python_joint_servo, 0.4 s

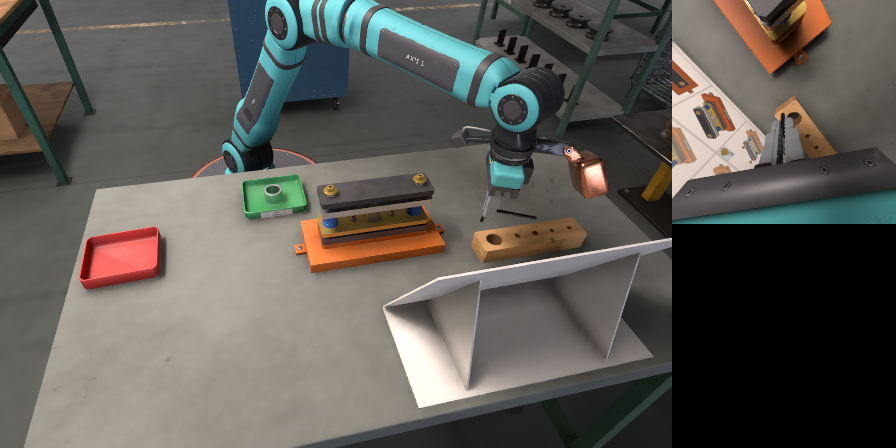R joints -48 26 67 0 87 -35, 634 631 123, 0 0 -100, -99 13 0, 5. Camera 1274 381 668, -72 -5 -69, -8 100 1
arm.servo_j([-0.835, 0.449, 1.176, -0.005, 1.512, -0.607])
arm.gripper.move(0.005)

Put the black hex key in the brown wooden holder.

arm.servo_j([-0.850, 0.521, 1.110, 0.002, 1.506, -1.478])
arm.gripper.move(0.000)
